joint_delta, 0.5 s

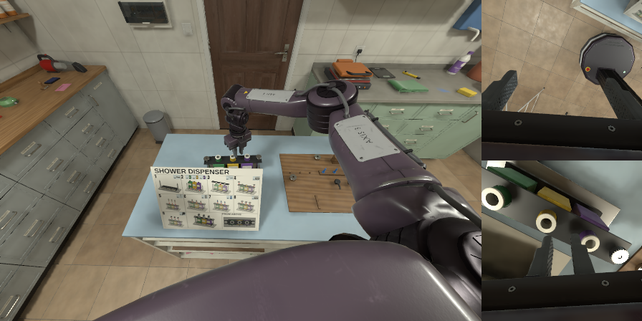R joints 91 19 -111 60 -72 11 115, 599 -156 180, 0 0 -100, 29 -96 0, 22. L joints 17 137 -17 112 -76 43 103, 326 485 457, 0 0 -100, 0 -100 0, 110. Torso joints 909. Base. Head -17 52. Camera 128 -20 753, 59 -19 -79, -30 -95 0

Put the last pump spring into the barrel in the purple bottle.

R500499500499500500500500 L499500499499500500499500 B493482510 E501500
